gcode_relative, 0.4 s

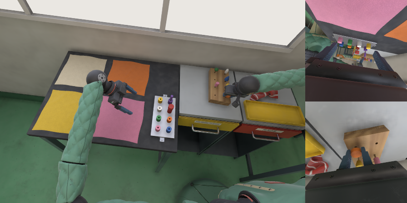R 628 -42 912, 33 -11 -94, 31 95 0, 31. L 631 516 963, -22 -67 -70, 95 -31 0, 110. Base. Camera 196 549 1709, 49 -16 -86, -19 -98 7

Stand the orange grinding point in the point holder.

T1 G91 G1 X-0.8 Y0.6 Z21.6 A0.0 B0.0 C0.0 S26.1
